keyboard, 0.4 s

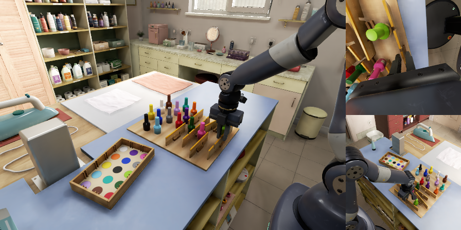R 200 444 596, 0 100 -1, 80 0 -60, 15. Base. Camera 492, 1 51 86, 100 -2 0

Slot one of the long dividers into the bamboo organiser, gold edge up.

> d1 x15
